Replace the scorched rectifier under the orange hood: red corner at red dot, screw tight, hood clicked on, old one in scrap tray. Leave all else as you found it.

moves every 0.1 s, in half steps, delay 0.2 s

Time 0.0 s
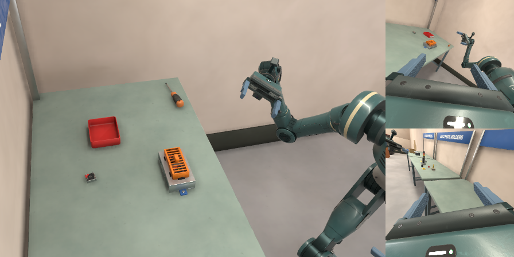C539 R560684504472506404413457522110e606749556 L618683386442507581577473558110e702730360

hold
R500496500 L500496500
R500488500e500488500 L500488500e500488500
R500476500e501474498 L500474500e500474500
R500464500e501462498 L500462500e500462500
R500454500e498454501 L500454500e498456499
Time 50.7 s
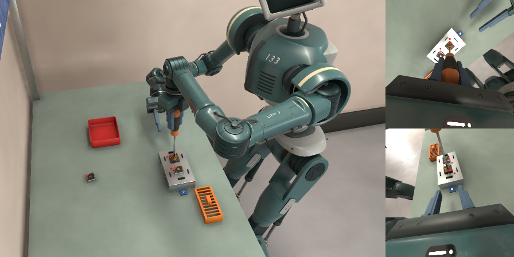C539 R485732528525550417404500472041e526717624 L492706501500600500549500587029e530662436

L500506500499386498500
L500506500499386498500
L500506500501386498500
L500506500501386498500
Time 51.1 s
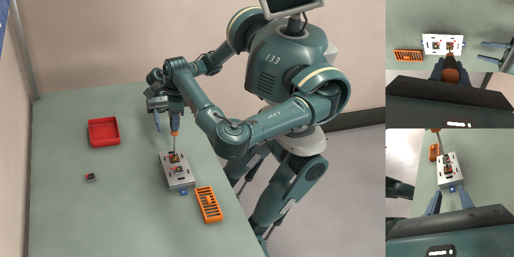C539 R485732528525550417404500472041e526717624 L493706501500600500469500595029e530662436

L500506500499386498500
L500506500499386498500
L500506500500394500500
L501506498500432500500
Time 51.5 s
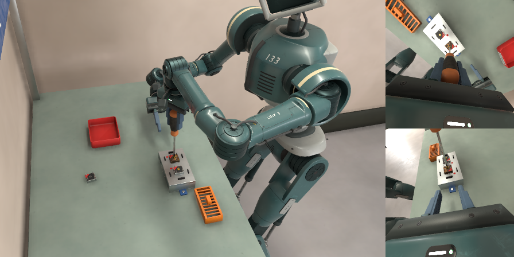C539 R485732528525550417404500472041e526717624 L492706501500600500409500541029e530663436

hold
L500506500
hold
L500504500
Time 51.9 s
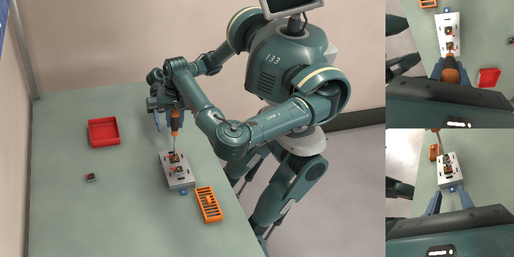C539 R485732528525550417404500472041e526717624 L493706501500600500400500503029e530663436

L500496500
L500488500500506500500e498478501
L500486500500546500500e498470499
L500494500500588500500
L500498500499606502500
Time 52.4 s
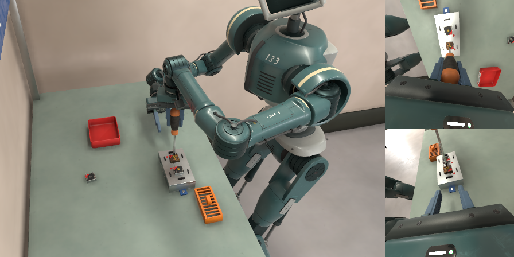C539 R485732528525550417404500472041e526717624 L493704500500600500403500525029e530660436

L500498500499610502500
L502500501499612502500
L500500500502612501500
L500500500502612501500
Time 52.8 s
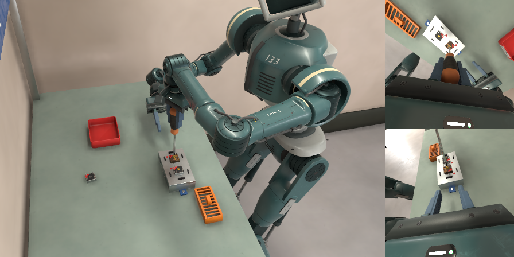C539 R485732528525550417404500472041e526717624 L493704501500600499443500582029e530659436

L500500500499612502500
L500500500499612502500
L500500500500612500500
L501500498502612501500
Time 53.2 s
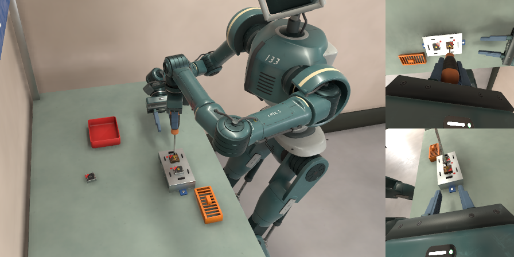C539 R485732528525550417404500472041e526717624 L493704500500600500533500595029e530659436

L500500500501612502500
L500498500501612502500
L500498500499612502500
L498500499499612502500
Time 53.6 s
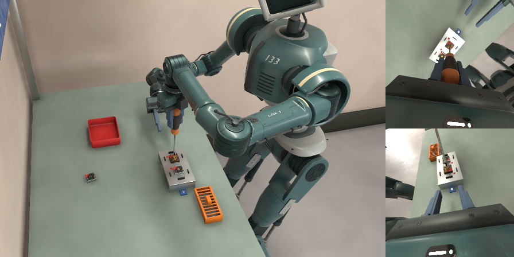C539 R485732528525550417404500472041e526717624 L493704500500600500587500549029e530659436

L498500499500612500500
L500500500500612500500
L500500500499612502500
L500500500499612502500
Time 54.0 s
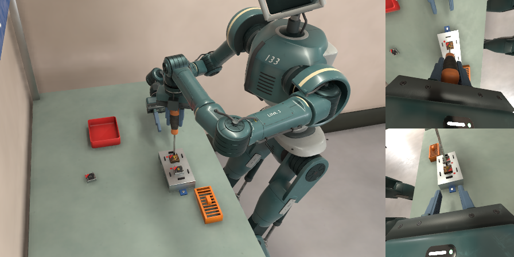C539 R485732528525550417404500472041e526717624 L492704500500600500595500469029e530659436

L500500500500612500500
L500500500500612500500
L500500500502608501500
L499504502502582501500
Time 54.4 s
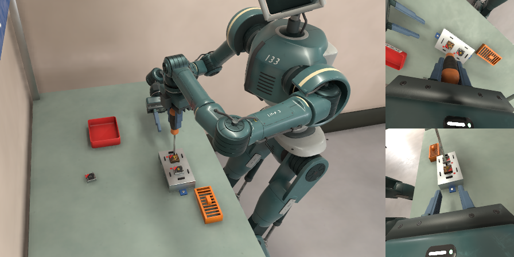C539 R485732528525550417404500472041e526717624 L492704500500600500532500405029e530659436

L499508502500550500500
L500512500499510502500
L500512500500472500500
L500508500500434500500
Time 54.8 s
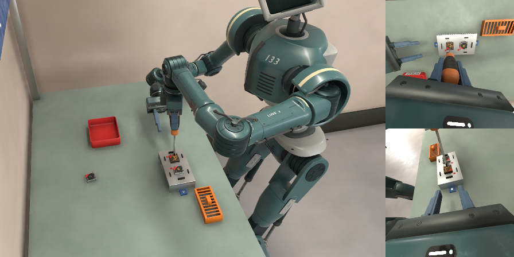C539 R485732528525550417404500472041e526717624 L492706501500600500503500400029e530660436

L500506500499404498500
L501506498501390498500
L501506498501388498500
L501506498500388500500
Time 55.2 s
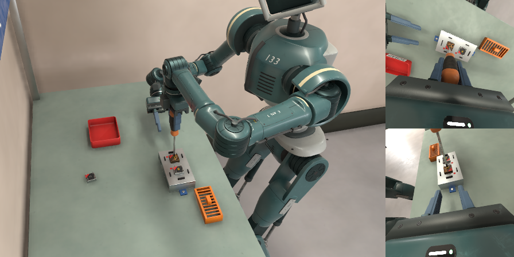C539 R485732528525550417404500472041e526717624 L492706500500600500560500420029e530660436

L500506500499388498500
L500506500499388498500
L500506500501388498500
L502506499500388500500
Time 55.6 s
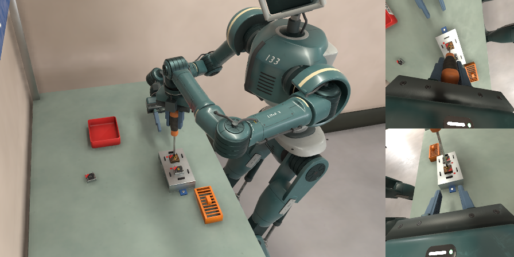C539 R485732528525550417404500472041e526717624 L492706500500600500599500489029e530661436

L502506499500388500500
L500506500499388498500
L500506500499388498500
L502506501501388498500
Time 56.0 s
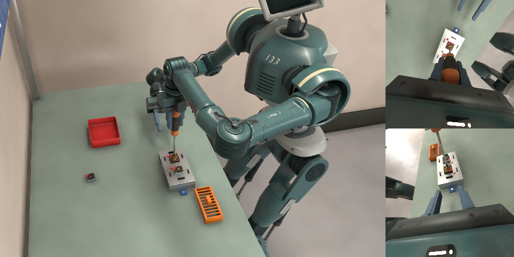C539 R485732528525550417404500472041e526717624 L492706500500600500576500565029e530661436

L502506501501388498500
L500506500501388498500
L500506500499394498500
L500506500501432498500
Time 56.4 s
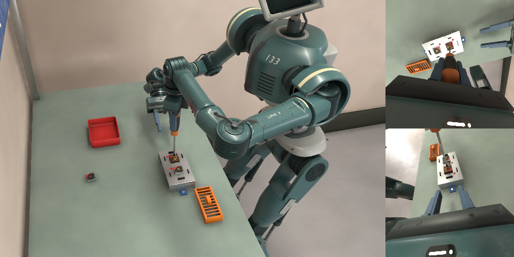C539 R485732528525550417404500472041e526717624 L493706500500600500505500600029e530662436

hold
hold
hold
L500498500
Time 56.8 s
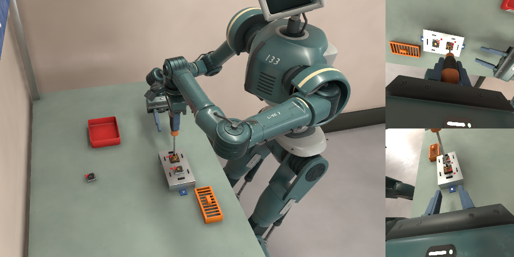C539 R485732528525550417404500472041e526717624 L493706500500600500475500597029e530662436

R501500498 L500488500
R504500487504500501500 L500472500
R509498469508500502500 L503462497500498500500e501468496
R514498444513498506500e491500487 L507464483504496501500e515460477
R520498423519498507500e461508447 L511472463510494501500e530476454
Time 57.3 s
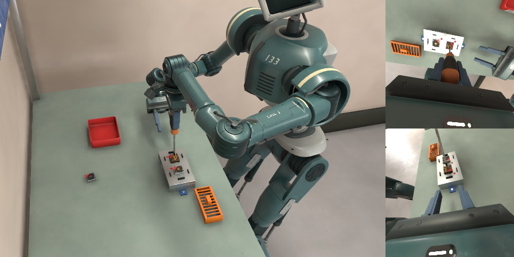C539 R486732525524553419404501472041e525717623 L493701500500600500475500597029e530658436

R524498411526498505500e452514428 L517486440518492501500
R524498411526498505500e452512420 L522498423525488501500
R522506423519500506500 L527504412529486502500
R519516441513500504500 L528504410529486502500
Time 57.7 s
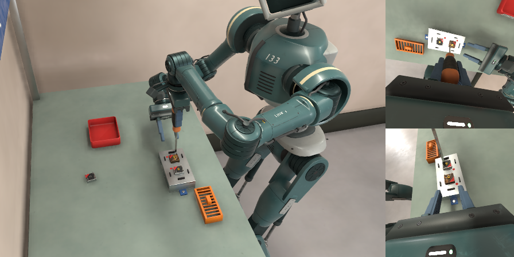C539 R490732510523564427405500470041e516719608 L496697491499599510470490595029e541658422

R511524462 L528504410527486501500
R506528481 L528506410527486501500
R502528492 L526504410528486504500
R502522499 L525504412527486506500
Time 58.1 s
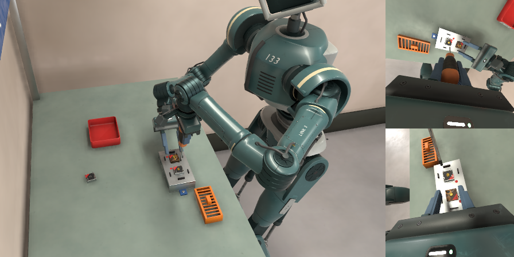C539 R494736498521571433405500470041e514720600 L502698472495595531461470587029e564664407

R500514500 L525504414526486505500
R500508500 L523502421524488505500
L517502440518490503500
L511502462512494503500
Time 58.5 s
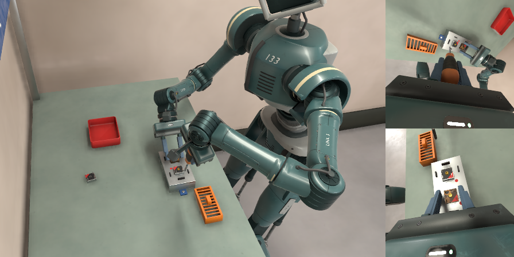C539 R494740498521570432405500470041e515721600 L508699453487586549454451574029e587666401

L503500482506498502500
hold
L500500500
hold
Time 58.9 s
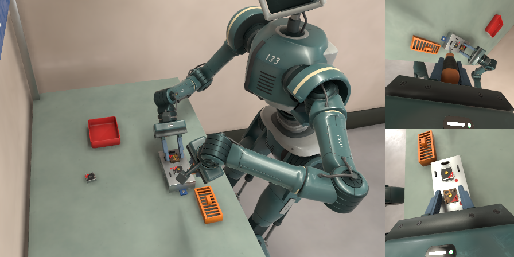C539 R494740498521570432405500470041e515721600 L510699446483582555452444568029e592666400

hold
hold
R499500502502500501493
hold
R500500500500500500493
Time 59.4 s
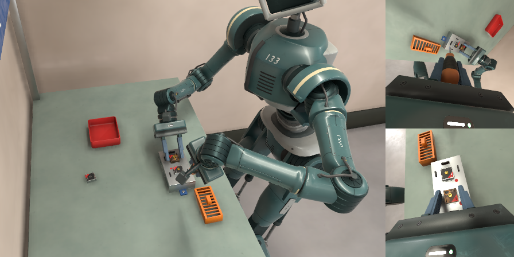C539 R494740498521570432405500470039e515721600 L510699446483582555452445568029e592666400

hold
hold
R500500500500500500493
R500498500
R500494500500500500504
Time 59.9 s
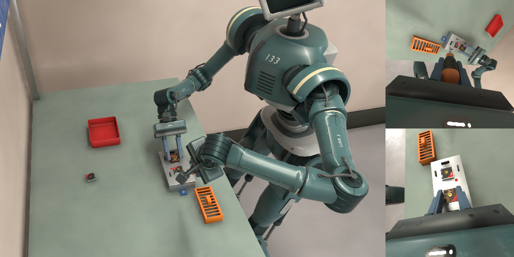C539 R494740498521571433405500470031e515721600 L510699446483582555452445568029e592666400

R500492500
R498492499
R498494499
R500494500
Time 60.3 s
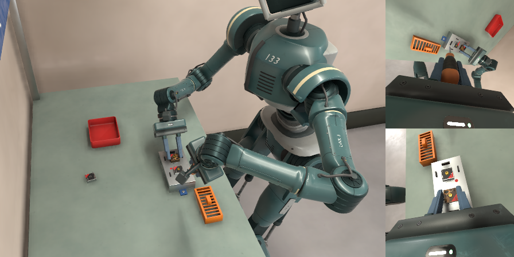C539 R494739498521571433405500470031e515721600 L510699446483582555452445568029e592666400

R500494500
R500496500
hold
hold
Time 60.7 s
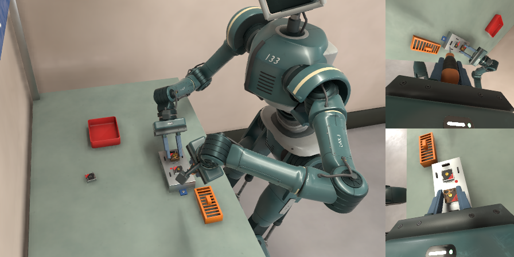C539 R494737498521571433405500470031e514720600 L510699446483582555452445568029e592666400

R500492500
R500484500
R498470501
R490462505500502500500
R470464516500506500500
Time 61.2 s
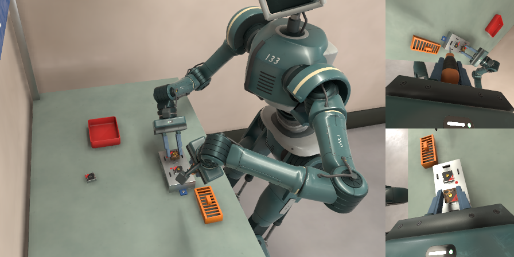C539 R494734498521571433405500470031e513720600 L510699446483582555452445568029e592666400

R448476529500510500500
R426488541500516500500e494488521
R410496551500520500500
R405500556500522500500
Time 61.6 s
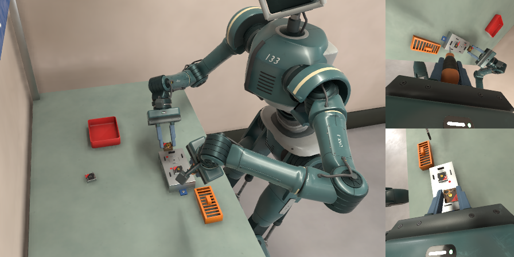C539 R483728504516571431403500477031e510717602 L510699446483582555452445568029e592666400

R403500555499522502500
R405500556499522502500
R405500556500522500500
R402500557500522500500
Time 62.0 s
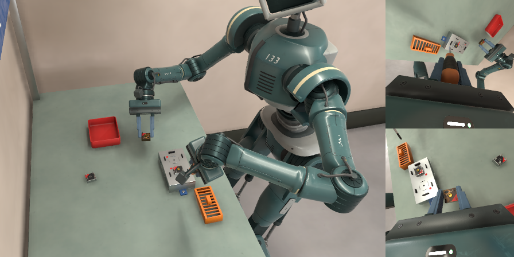C539 R460729517503571429400500495031e508713608 L510699446483582555452445568029e592665400

R403500555499522502500e485486502
R405500556502522501500e482486497
R407502556502522501500
R412506554500520500500
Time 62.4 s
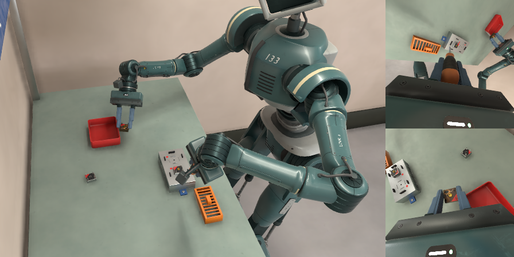C539 R441728527494571429400500509031e504709609 L510699446483582555452445568029e592666400

R425512545500518500500
R448526529499512502500
R473536515501508502500
R490534505
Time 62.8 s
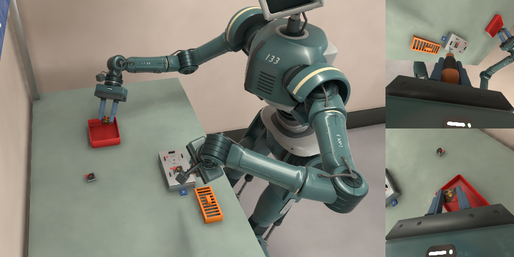C539 R425731536485570431402500522031e500706607 L510699446483582555452445568029e592666400

R499522502
R502512501
hold
hold
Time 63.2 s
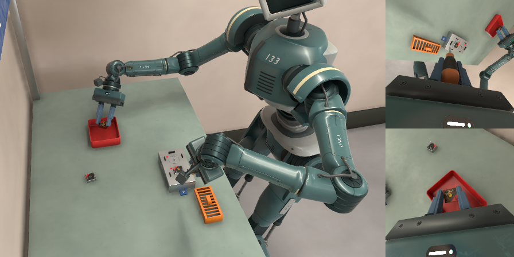C539 R424737537483571431403500523031e501707607 L510699446483582555452445568029e592666400

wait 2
R498510501
R495522503
R495534503
R495538503
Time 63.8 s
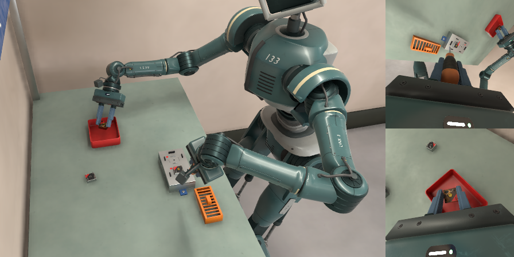C539 R423739537483571431403500523031e501707606 L510699446483582555452445568029e592666400

R498534501
R499526502
R500520500
R500516500
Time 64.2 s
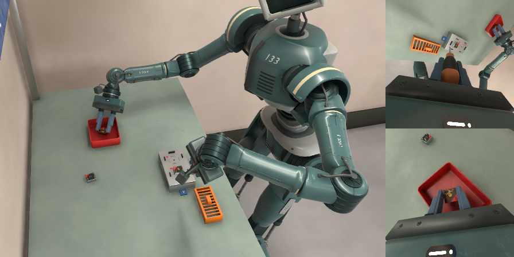C539 R423747537483571431403500523031e501708604 L510699446483582555452445568029e592666400

R502510501
R502506501
hold
hold
hold
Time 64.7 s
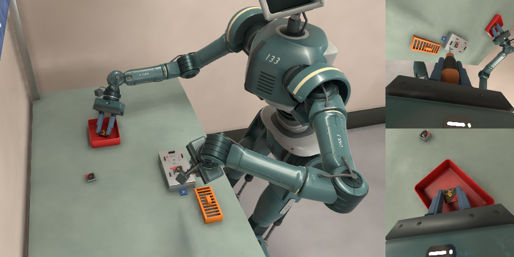C539 R423748537483570431403500523031e502709604 L510699446483582555452445568029e592666400

R500504500501500498511
hold
hold
hold
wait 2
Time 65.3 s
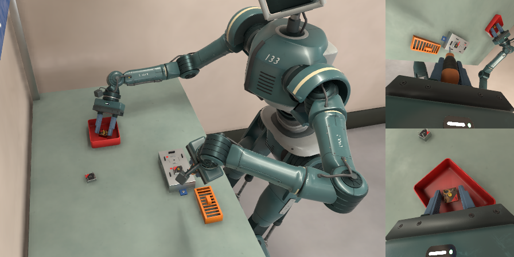C539 R423748537484571431403500523042e501709604 L510699446483582555452445568029e592666400

R500498500
R500492500
R499482502
R500466500
R499452498e496492505
R495448490499502502500e494492498
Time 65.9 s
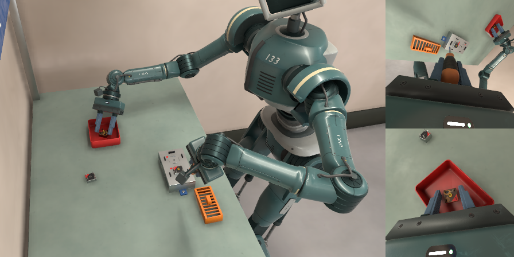C539 R423744537484571431403500523042e501708605 L510699446483582555452445568029e592666400

R490452478500508500500
R483468458500516500500
R477482437500522500514
R473492421500528500500
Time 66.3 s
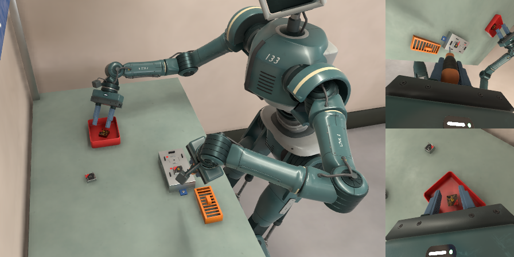C539 R421735534481571432404500528042e499706603 L510699446483582555452445568029e592665400

R471498414500534500500
R475500414499536502500
R483500416501536502500
R492502421502536501500e502506428
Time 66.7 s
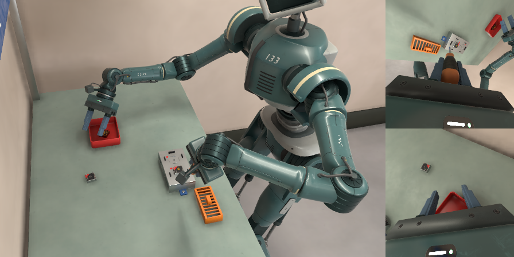C539 R416734517467571438412501548056e496706590 L510699446483582555452445568029e592665400

R498500420500536500500
R505500426500536500500
R512500431500536500500e499492446
R519500435499534502500e494486455
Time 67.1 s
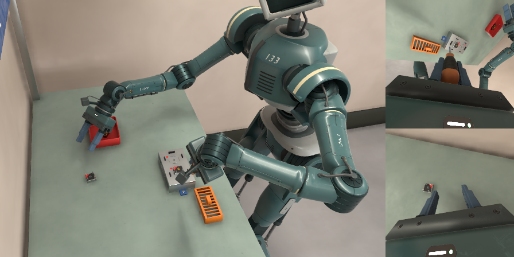C539 R414734499451571449428500569056e497707575 L510699446483582555452445568029e592665400

R520504443499532502500e495482461
R521514456500528500500e490476470
R517524470500520500500e487476482
R509532484500512500500e490484491
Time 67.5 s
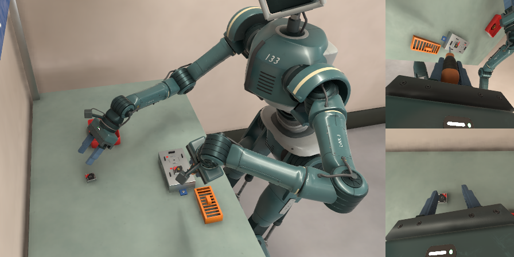C539 R419734486440571462446500584056e496703566 L510699446483582555452445568029e592666400

R504532493e497494495
R502522499e498498499
R502512501e497496503
Re497496503
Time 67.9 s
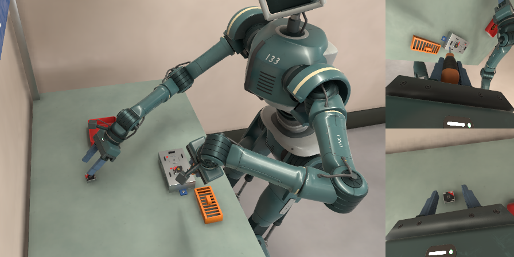C539 R421741483437571467453500588056e495701565 L510699446483582555452445568029e592666400

hold
hold
R500500500
hold
hold
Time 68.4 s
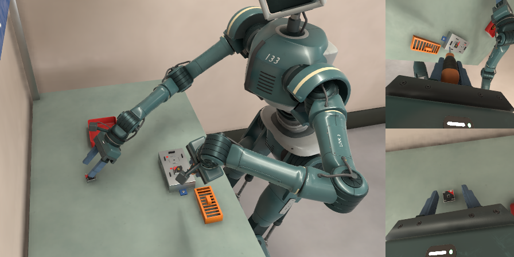C539 R421742483438571467453500588056e494700565 L510699446483582555452445568029e592666400

R501504496500500500494
R502512492e498494493
R503520490e494490492
R501524490e494488492
R502522494e496492493
